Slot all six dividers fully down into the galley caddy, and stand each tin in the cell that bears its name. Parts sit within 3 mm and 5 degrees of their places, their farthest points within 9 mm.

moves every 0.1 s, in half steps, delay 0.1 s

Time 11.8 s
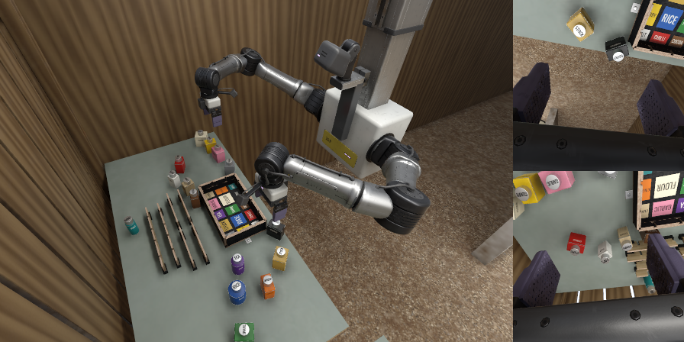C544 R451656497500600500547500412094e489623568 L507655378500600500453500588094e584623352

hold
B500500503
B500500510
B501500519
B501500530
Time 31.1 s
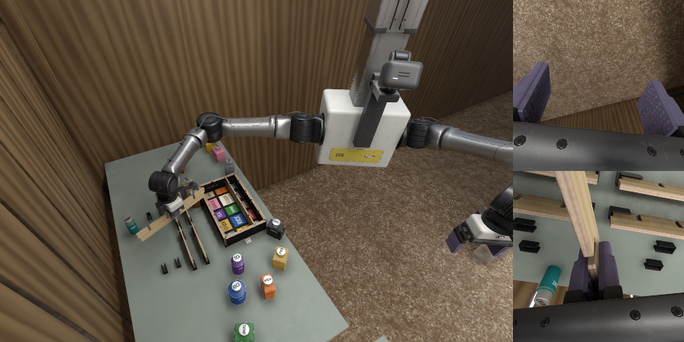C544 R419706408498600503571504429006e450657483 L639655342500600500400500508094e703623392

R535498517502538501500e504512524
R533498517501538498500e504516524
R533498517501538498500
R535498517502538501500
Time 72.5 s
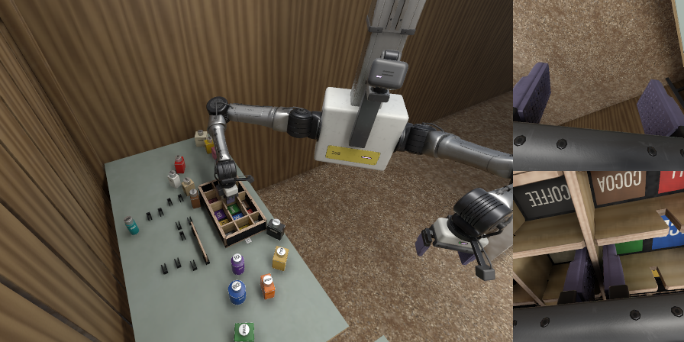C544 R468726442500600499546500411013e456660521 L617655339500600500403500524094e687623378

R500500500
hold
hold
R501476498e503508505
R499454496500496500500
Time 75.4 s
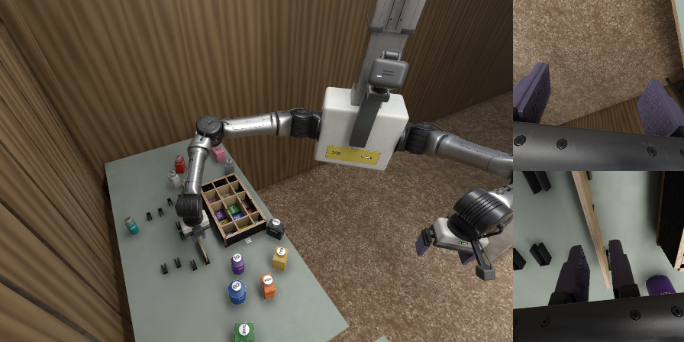C544 R442718391500600501589499545024e452652470 L617655339500600500403500524094e687623377

R500500500
hold
R500502500
R498508499
R498518499498500499500e501500496
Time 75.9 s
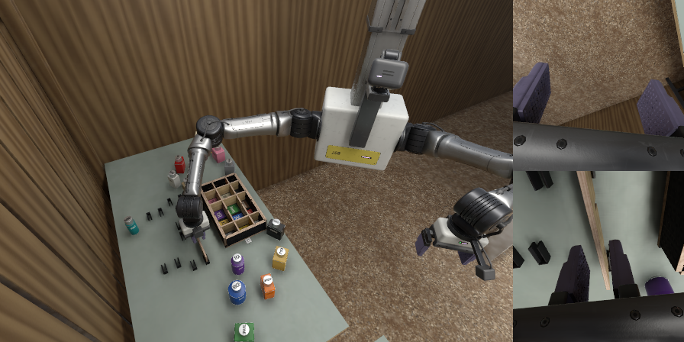C544 R442718391500600500589500546024e452653469 L617655339500600500403500524094e687623377

R498528499e501502496
R498532499e502506494
R500534500
R502528501500500500493
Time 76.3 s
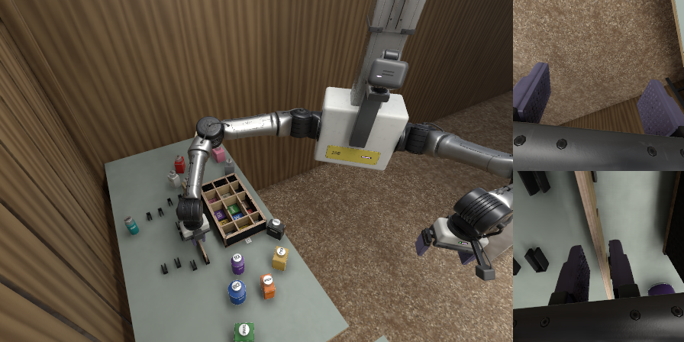C544 R442724390500600499589501546024e452653468 L617655339500600500403500524094e687623377

R500520500
R500512500500500500476
R500506500
R500504500
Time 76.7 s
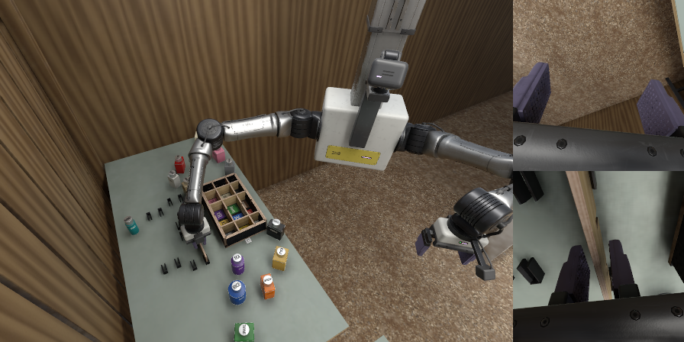C544 R442728390500600499589500546024e452655467 L617655339500600500403500524094e687623378

hold
hold
hold
hold
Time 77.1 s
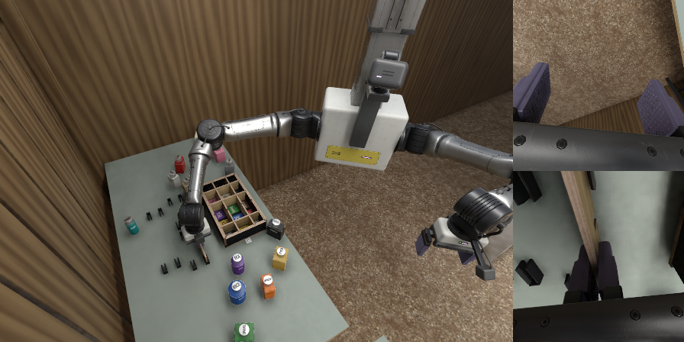C544 R442729390500600499589500546005e452655467 L617655339500600500403500524094e687623378

hold
R500474500
R500450500500498500500
R501442502500488500500
R503450505502476501500
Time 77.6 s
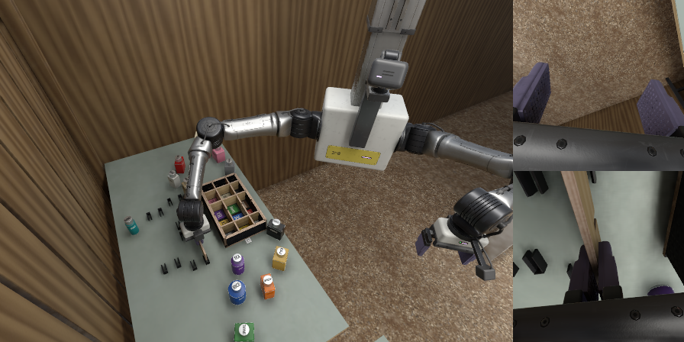C544 R442724390500600499589501547005e452654468 L617655339500600500403500524094e687623378

R510456511502468501500
R514458516500464500500
R519464524500462500500
R521470528502462501500e496488530
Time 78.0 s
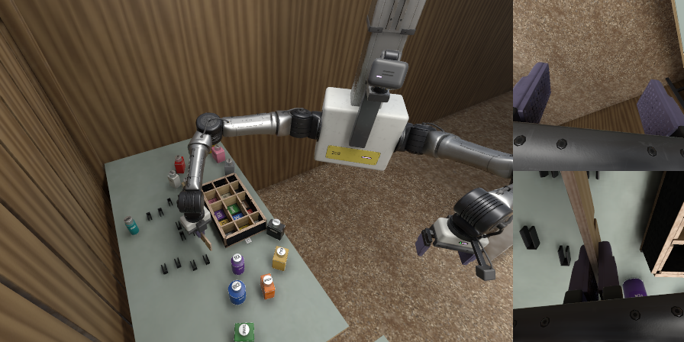C544 R444714393500600500577501564005e451651473 L617655339500600500403500524094e687623378

R527478532502462501500
R529484532502462501500
R530488535502462501500
R530490535500462500500
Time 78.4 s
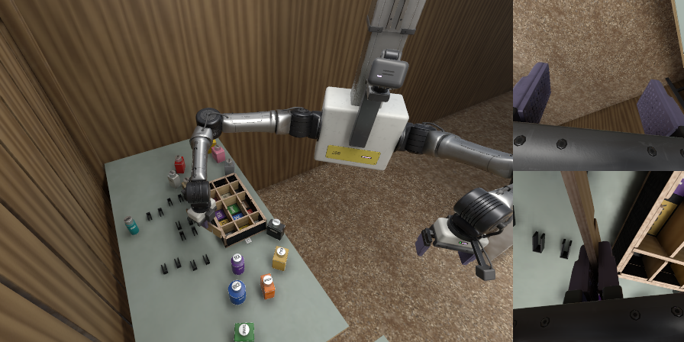C544 R450708400499600501553500585005e450650480 L617655339500600500403500524094e688623377

R530494537500462500500
R530498537501462502500
R530500535501464502500
R530500535500464500500
